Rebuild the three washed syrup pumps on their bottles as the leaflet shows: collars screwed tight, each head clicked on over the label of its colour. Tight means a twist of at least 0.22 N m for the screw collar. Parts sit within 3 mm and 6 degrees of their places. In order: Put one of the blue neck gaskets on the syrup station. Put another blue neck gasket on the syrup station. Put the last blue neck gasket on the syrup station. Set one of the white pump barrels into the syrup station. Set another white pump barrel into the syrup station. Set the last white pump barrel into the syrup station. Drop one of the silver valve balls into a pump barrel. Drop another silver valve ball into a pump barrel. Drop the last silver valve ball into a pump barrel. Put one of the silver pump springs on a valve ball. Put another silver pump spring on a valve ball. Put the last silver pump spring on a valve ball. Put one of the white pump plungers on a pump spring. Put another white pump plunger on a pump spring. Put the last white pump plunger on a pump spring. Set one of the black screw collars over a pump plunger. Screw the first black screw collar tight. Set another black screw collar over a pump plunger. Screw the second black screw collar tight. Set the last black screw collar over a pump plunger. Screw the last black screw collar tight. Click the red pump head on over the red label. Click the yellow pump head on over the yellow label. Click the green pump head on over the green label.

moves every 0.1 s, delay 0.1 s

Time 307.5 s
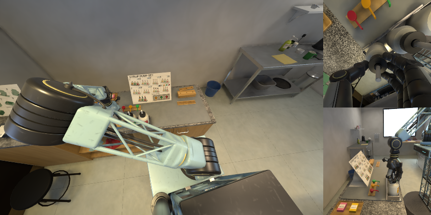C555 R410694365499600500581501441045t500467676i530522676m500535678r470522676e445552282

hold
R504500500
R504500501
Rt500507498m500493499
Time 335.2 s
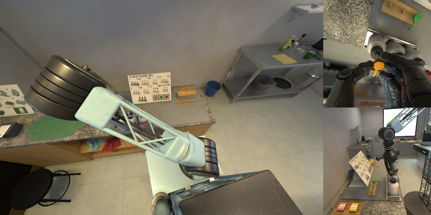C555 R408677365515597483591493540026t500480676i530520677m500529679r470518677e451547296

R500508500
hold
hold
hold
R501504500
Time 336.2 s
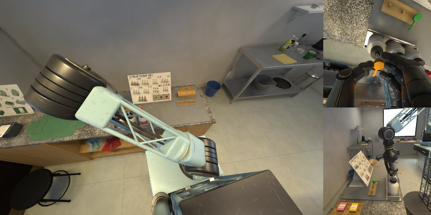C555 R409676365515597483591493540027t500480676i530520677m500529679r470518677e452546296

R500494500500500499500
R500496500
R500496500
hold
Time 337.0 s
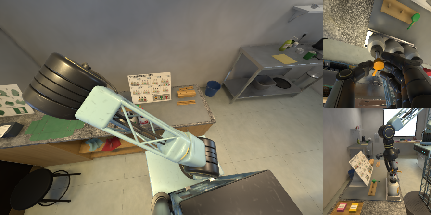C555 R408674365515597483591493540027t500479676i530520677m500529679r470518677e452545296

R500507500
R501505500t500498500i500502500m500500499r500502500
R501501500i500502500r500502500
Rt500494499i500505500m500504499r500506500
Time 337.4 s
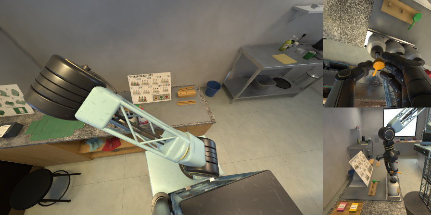C555 R409676365516597483591493540031t500477676i530521677m500531679r470519677e451547296

R500497501t500488499i500509500m500506499r500510500
R500493500t500488500i500511501m500507500r500511501e501499496
R501488501i500508501m500504500r500509501e502496495
R502482504t500496500m500501500
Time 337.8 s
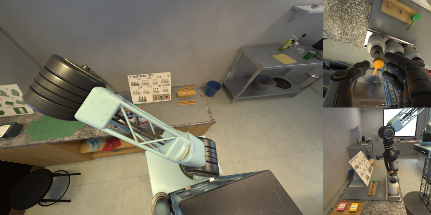C555 R409674365515597483591493540047t500467676i530530678m500537678r470529677e452546295

R504478512501501501500m500498500
R513486526503501502500m500497500
R522498539504501502500m500497500
R527511546503501502500m500497500
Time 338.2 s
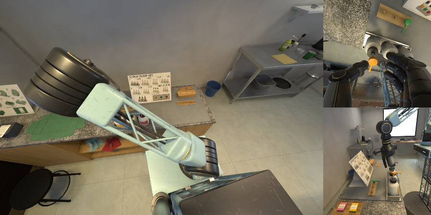C555 R412668373514598486592493539048t500465676i530533678m500536678r470533678e454543297

R529518548503501502500
R529523546504501502500
R529526543504501502500
R528531540504501502500e497517527
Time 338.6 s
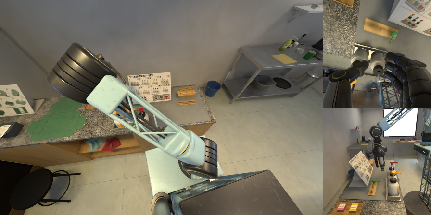C555 R424676393511599490593494537046t500465676i530533678m500533678r470533678e455546308

R527534539504502502500
R525538535504502502500
R523540531504501502500
R519541524503501502500
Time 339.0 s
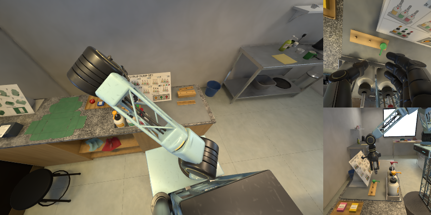C555 R435691409508599494593495535046t500465676i530533678m500533678r470533678e454554321

R513539515503501502500
R508533508
R504527502
R501519500
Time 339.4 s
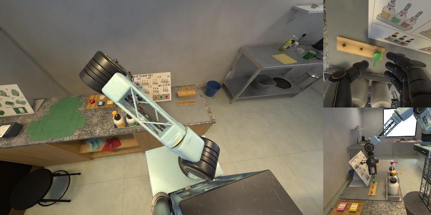C555 R440706415506600496594495534046t500465676i530533678m500533678r470533678e454562330

R500512500
R500505500
hold
hold
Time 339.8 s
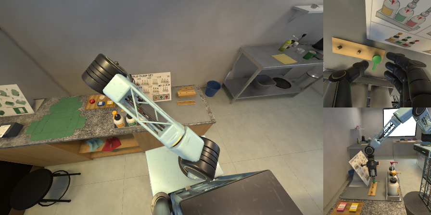C555 R440711415506600497594495534046t500465676i530533678m500533678r470533678e453565332

R501505499500498500500
R501511498500497500500
R502518499e495511503
R502521500500499500500
R501518500
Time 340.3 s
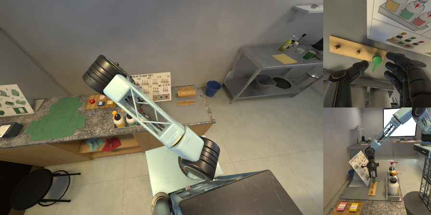C555 R440715414506600497593495536046t500465676i530533678m500533678r470533678e452568333

R501512500
R500505500
hold
R500500500
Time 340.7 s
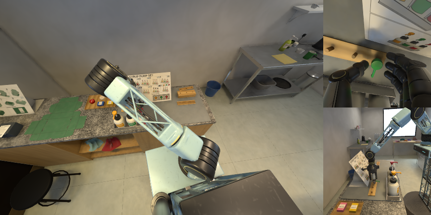C555 R440721414506600497593495537046t500465676i530533678m500533678r470533678e451571335

hold
Rt500502500i500498500m500498500r500499500
Rt500505500i500495500m500494500r500495500
Rt500509500i500495500r500492500
Rt500505500i500495500m500494500r500496500
Rt500505500i500495500m500494500r500496500
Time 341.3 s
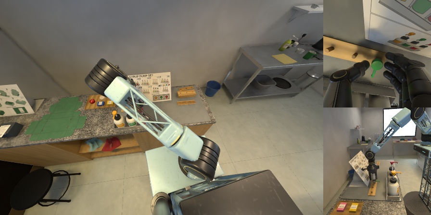C555 R440721414506600497593495537037t500468676i530529678m500529678r470529678e451571335

Rt500504500i500495500m500495500r500496500
Rt500503500i500499500m500499500r500499500
Rt500505498i500499499m500498498r500499499
Rt500506498i500499499m500497498r500499499
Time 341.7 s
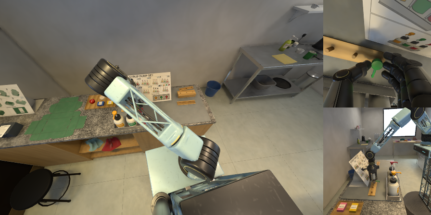C555 R440721414506600497593495537030t500473676i530524678m500526679r470524678e451571335

R500498500
R500495500t500506499i500498500m500494499r500497500
R501493500t500505499r500498500
R501492500
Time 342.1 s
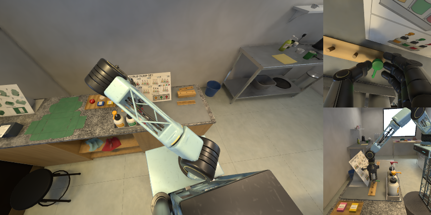C555 R440720414506600497593495537029t500475675i530523677m500527678r470523677e451571335

R500490500i500499500m500492498r500499500
R500489500
R500490499t500505499i500499500
R501491500
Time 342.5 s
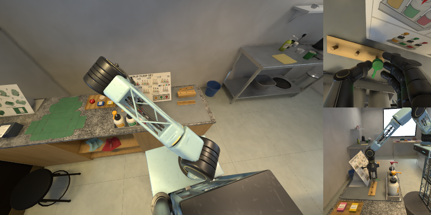C555 R440716414506600497593495537028t500475675i530522677m500527678r470522677e452568334

hold
R500498500
hold
hold
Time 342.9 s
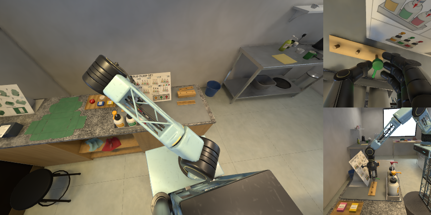C555 R440714414506600497593495537028t500475676i530521677m500527678r470521677e452567333

R500495500t500506498i500499500m500491498r500498500
R500489500t500507498
R499480498
R499473495i500499500
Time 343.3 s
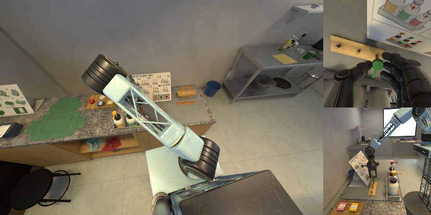C555 R440712414506600497593495537028t500475676i530521677m500527679r470520677e453565332

R498463491t500505498m500492498
R497457486t500504499r500501500
R497454479i500501500m500493498e507470470
R497455472t500503499
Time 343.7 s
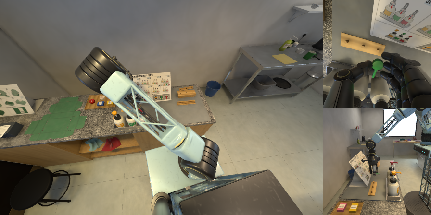C555 R439697411506600497593496537028t500476676i530520677m500527679r470520677e456555325

R497458467
R497461463
R497466459500499499500m500492498
R497469456t500505499
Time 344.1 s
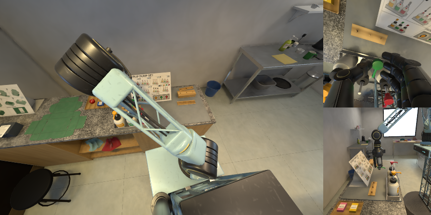C555 R438679397505600498593496537028t500475676i530521677m500527679r470521677e461541310

R498473454m500491498
R499477455i500499500
R499484458m500492498
R499490462499499499500m500493498
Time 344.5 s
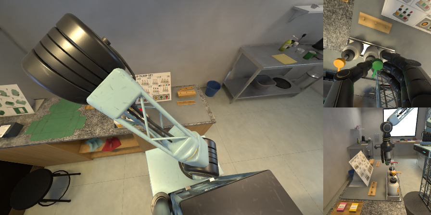C555 R437668379506600498593495538028t500475676i530521677m500526679r470521677e468529294

R499500472t500504498i500501500m500494498
R500507481t500503499m500494499e499500490
R500510491r500501501e495503496
R500509497499500500500t500504499m500493498e495504501
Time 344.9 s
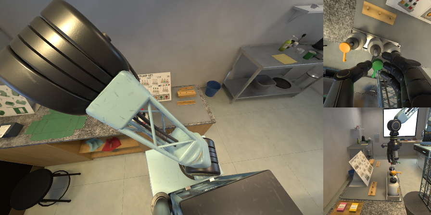C555 R437667366506600498592495538028t500475676i530521677m500526679r470521677e472525287

Rm500492498
R500502500r500499500
Rm500494498
hold
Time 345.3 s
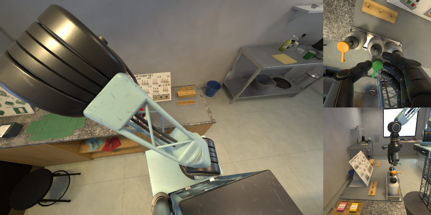C555 R437669365506600497592495538028t500475676i530521677m500526679r470522678e471526287

Rt500511500m500491499
Rt500520494m500486495
R501500501
Rt500516494m500483494
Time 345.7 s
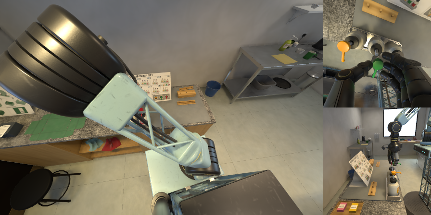C555 R437669365506600497592495538027t500478677i530521677m500528680r470521678e471526287

Rt500513495m500480494
Rm500479494
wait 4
R498500502
R495500504500501500500
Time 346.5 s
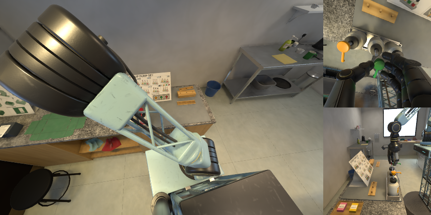C555 R437669365506600497592495538027t500481676i530521677m500530680r470521678e471527287

R493503506
R494505507499501500500
R496507505
R499507503
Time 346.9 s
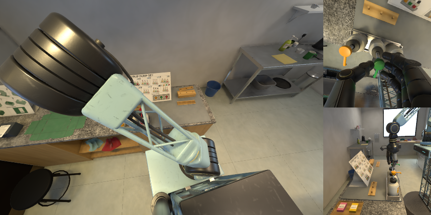C555 R435671368507600496593495537027t500481676i530521677m500530680r470521678e468529289

R500507500
R500506499
R500506499
R501505500
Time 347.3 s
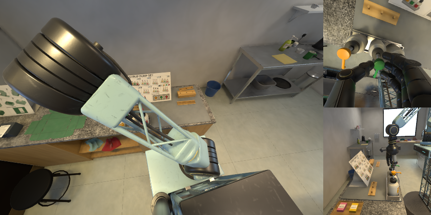C555 R434674368507600496593495537027t500481676i530521677m500530679r470521678e466530290

R501504500
hold
hold
R501500500
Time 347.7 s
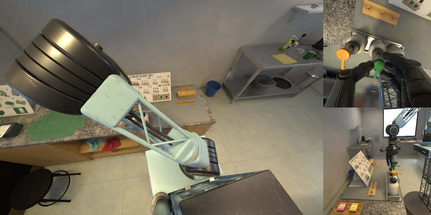C555 R434674368507600496593495537026t500481676i530521677m500530679r470521678e466531290

R501495500
R502490497
R503485494
R504489492
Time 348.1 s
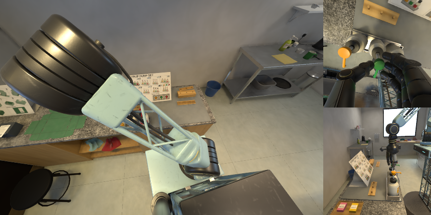C555 R435671367506600496593495537026t500481676i530521677m500530679r470521678e468529289

R503495493
R502499496
R501499499500500499500
hold
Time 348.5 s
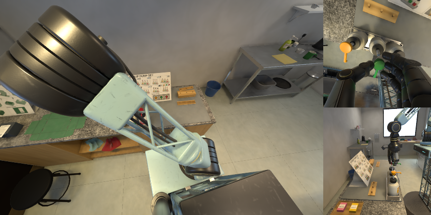C555 R436669365506600496593495537026t500481676i530521677m500530679r470521678e470527287

R500500500
hold
hold
hold
R499500503
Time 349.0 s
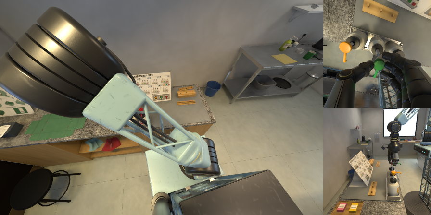C555 R436669365507600496593495537026t500481676i530521677m500530679r470521678e470527287

R498501505499501499500
R497504507
R496507508499500499500
R498508505
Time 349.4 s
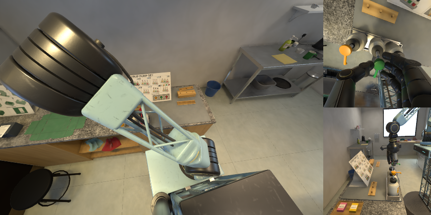C555 R435670367508600495593494537026t500481676i530521677m500530679r470521678e468529288

R499507502
R500507500
R500507500
R500506500
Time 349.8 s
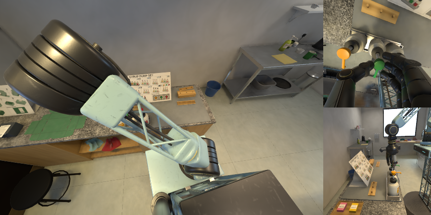C555 R434673368509599495593494537026t500481676i530521677m500530679r470521678e466531290

R501504500
R501502500
hold
hold
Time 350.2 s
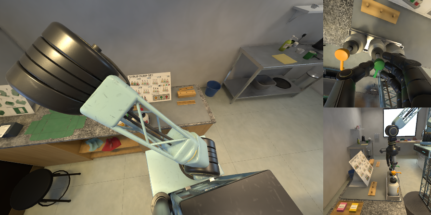C555 R434675368509599495593494537026t500481676i530521677m500530679r470521678e465532291

R500500500
hold
R500503500
R500506500
R500507500
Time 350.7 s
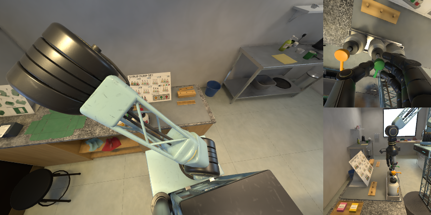C555 R434676368509599495593494537026t500481676i530521677m500530679r470521678e464532291

R500506500
R500506499
R500507499
R500508499
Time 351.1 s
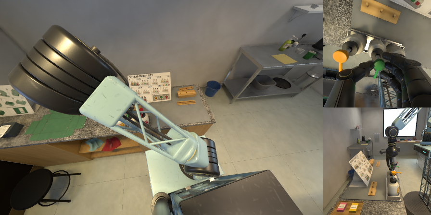C555 R434677368509599495593494537026t500481675i530521677m500531679r470521678e463533292

hold
hold
R500504500
R500500500
R500497499
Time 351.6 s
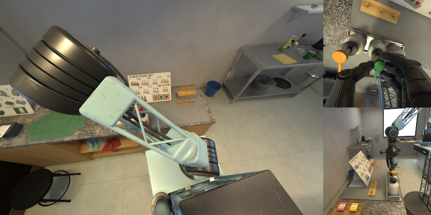C555 R434677368509599495593494537026t500481675i530521677m500531679r470521678e463533292

R500493499
R500490500
R500491500e501497495
R500494500e500499496
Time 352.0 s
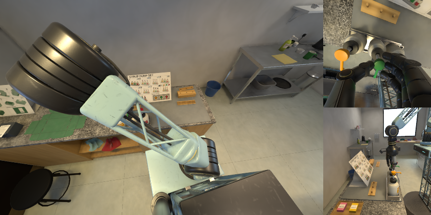C555 R434674368509599495593494537027t500481676i530521677m500531679r470521678e465532291

R500496500
hold
hold
hold
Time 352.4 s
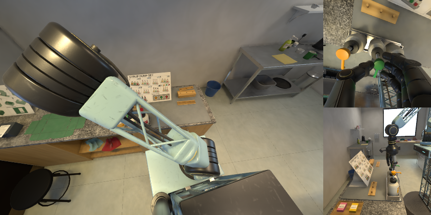C555 R434673368509599495593494537027t500480676i530521677m500530680r470521678e465532290

R500501500t500506498m500489498
R500505500t500499500m500499500
R500507500i500501500m500501500r500501500
R500507500t500499500
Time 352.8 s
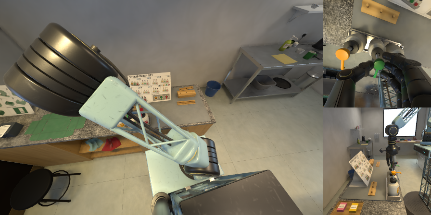C555 R434674368509599495593494537028t500480676i530521677m500531680r470521678e464532290

R501504500t500499500i500502500m500501500r500502500
Ri500502500r500502500
R501499500t500495499i500505500m500504499r500505500
R500498500t500489499i500509500m500506498r500509500
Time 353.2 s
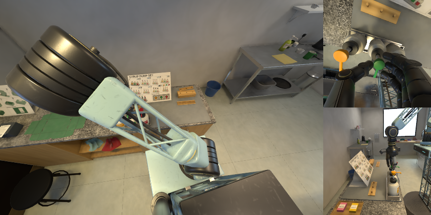C555 R434676368509599495593494537031t500478676i530523677m500532680r470522678e464533291

R500494500t500487499i500512500m500507498r500511500
R500490500t500486500i500513500m500508499r500512500
R501482500t500487500i500513500m500509499r500512500
R501474500t500487500i500512500m500511500r500512500
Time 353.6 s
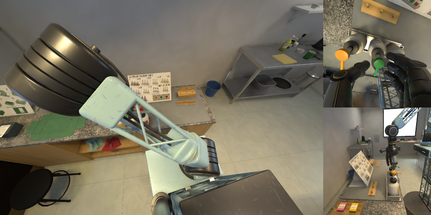C555 R434674368509599495593494537050t500466676i530534678m500539678r470533678e465532290

R503465501501500501500t500487500i500512500m500511500r500512500
R507460501502500503500t500487500i500512500m500512500r500512500
R511461501502500504500t500487500i500512500m500512500r500512500
R512465501502500504500t500487500i500512500m500512500r500512500
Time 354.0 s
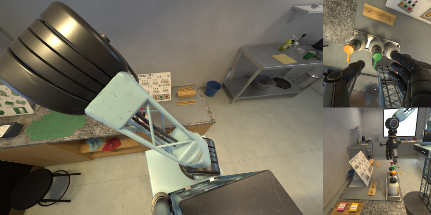C555 R436660368506600496593495537077t500452676i530549678m500552678r470547678e474524287

R511472500502500503500t500488500i500512500m500512500r500512500
R510478500501500502500t500488500i500512500m500511500r500512500
R507486500501500502500t500488500i500512500m500511500r500512500
R505493501t500487500i500512500m500511500r500512500
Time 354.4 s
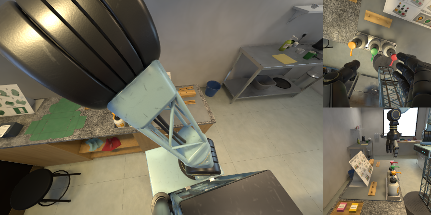C555 R440648369501600499593499537105t500438676i530563678m500566678r470561678e486516284

Rt500488500i500512500m500512500r500512500
R500500500500500500500t500488500i500511500m500512500r500511500
R500500500t500489500i500510500m500509500r500511500
Rt500488500i500511500m500507500r500510500
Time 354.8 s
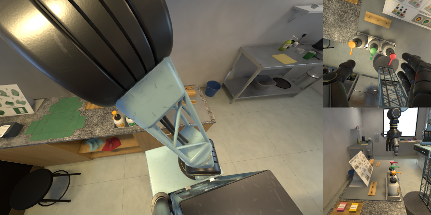C555 R441646369500600500593500537133t500425676i530578678m500581678r470576678e489515283

Rt500487500i500505501m500506500r500506501
Rt500491500i500506500r500507500
hold
Rt500497500
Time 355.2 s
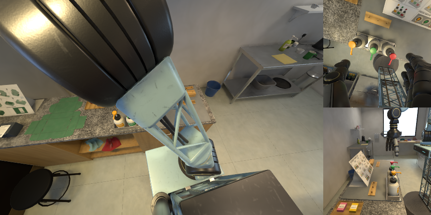C555 R441646369500600500593500537152t500410676i530588678m500590678r470587679e489515283

hold
hold
hold
hold
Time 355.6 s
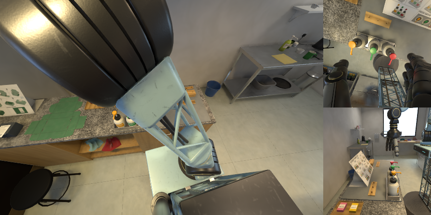C555 R441646369500600500593500537152t500407676i530591678m500590678r470590678e489515283

hold
hold
hold
hold
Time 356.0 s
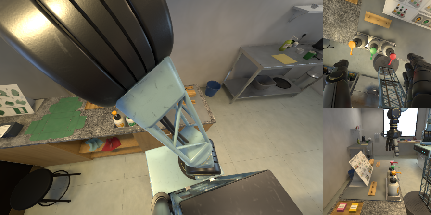C555 R441646369500600500593500537152t500407676i530591678m500590678r470590678e489515283

hold
hold
hold
hold
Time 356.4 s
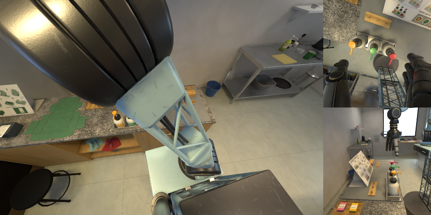C555 R441646369500600500593500537152t500407676i530591678m500590678r470590678e489515283

done
